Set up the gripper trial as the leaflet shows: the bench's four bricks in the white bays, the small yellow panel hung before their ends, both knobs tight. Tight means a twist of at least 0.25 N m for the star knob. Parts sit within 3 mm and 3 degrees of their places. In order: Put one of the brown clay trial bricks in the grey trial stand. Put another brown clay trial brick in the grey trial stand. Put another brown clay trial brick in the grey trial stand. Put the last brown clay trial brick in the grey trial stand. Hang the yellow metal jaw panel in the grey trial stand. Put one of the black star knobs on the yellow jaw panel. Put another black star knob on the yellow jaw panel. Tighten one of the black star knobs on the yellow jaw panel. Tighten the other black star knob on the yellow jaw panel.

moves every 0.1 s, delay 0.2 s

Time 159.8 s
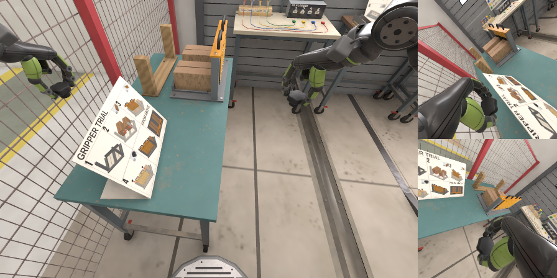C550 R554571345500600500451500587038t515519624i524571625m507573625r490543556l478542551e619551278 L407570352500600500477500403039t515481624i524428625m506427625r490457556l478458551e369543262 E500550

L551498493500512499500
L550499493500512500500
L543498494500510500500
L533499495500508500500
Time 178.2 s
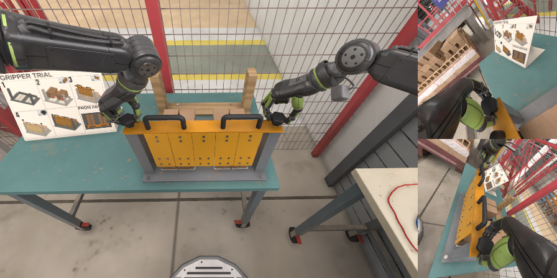C550 R550593350500600501409500542037t516519625i524570625m506572625r490543556l478542551e616541280 L438596349500600500600500497038t515480625i524427626m506427625r490457556l478458551e411520301 E500550

R500501500500502500500 L500499498500502500500
R500501500500505500500 L500499498500505500500
R501501499500510500500 L500499499500510500500
R501501499500516500500 L501499499500516500500
R501500499500525500500e502485493 L500499499501525500500
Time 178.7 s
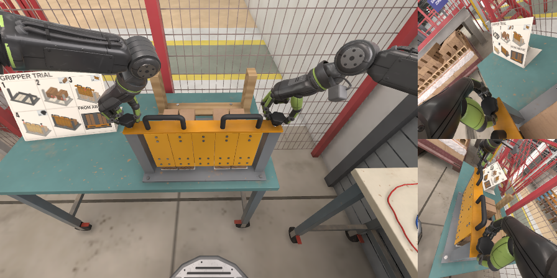C550 R549593350500600500412500547038t516519625i524570625m506572625r490543556l478542551e616541280 L438596349500600500600500491038t516480625i524427626m506427625r490457556l478458551e410519300 E500550

R501500499501533500500 L500499499501533500500
R500500499501536500500 L500499498500536501500e472508485
R500500499500536501500e497495502 L500499499500536501500
R500500499500538501500e497506507 L500499499500537500500t498483496i499509498
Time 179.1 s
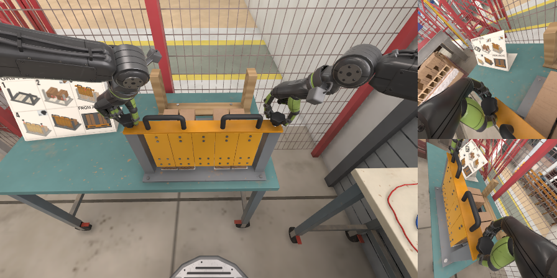C550 R550593350501600500437500578037t516519625i524571625m506573625r490543556l478542551e617536277 L438596349500600500588500452038t516480625i523427626m506427625r490457556l478458551e404519296 E500550

R500499499501539500500 L500499499500538500500e466517478
R500499499501544500500 L499499499501543501500
R500499499501550500500 L498499499501549501500
R499499498501548500500 L498499498501547501500
